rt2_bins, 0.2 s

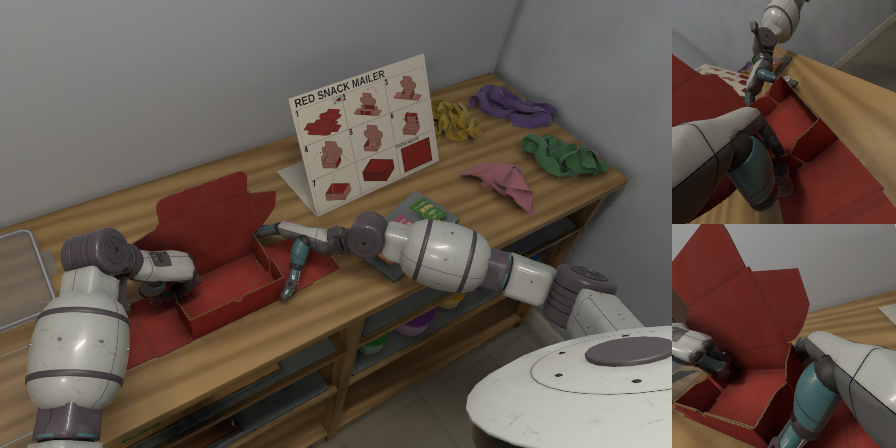R 785 -35 25, -8 82 -57, 100 10 0, 119, tips 20 -28 143, 29 139 147, 6 141 147. L 804 160 33, 15 0 -99, -2 100 -1, 0, tips 24 -45 133, 28 -64 135, 9 -56 78. Base. Camera 115 306 1034, 52 -41 -75, -53 -84 10

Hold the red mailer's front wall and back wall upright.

0 128 127 128 128 128 129 0 128 131 129 128 126 129 128 127 128 129 128 132 128 126 128 255 128 128 128 128 128 128 128 128 128 128 128 128
